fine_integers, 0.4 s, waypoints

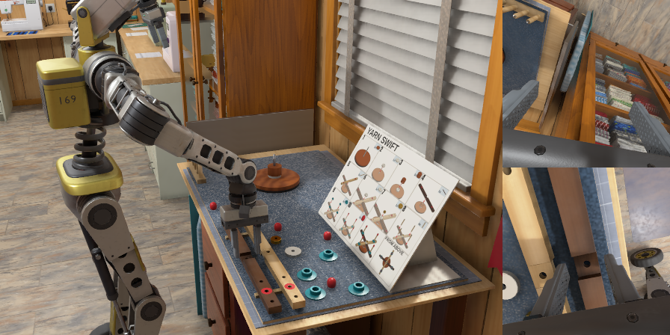R 259 -516 49, -2 -14 -99, -99 15 0, 44. L 324 340 437, 26 0 -97, 0 100 0, 110. Base. Camera -227 -1614 778, 38 84 -39, 90 -43 -2
25863,-51632,4885,19759,-23020,1442,4383,32414,33964,43719,-15,28813,-7,11000,0,0,0

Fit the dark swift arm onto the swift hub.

25856,-51627,2930,19769,-23027,1451,4383,32404,33968,43725,-14,28811,-7,11000,-8,1,0
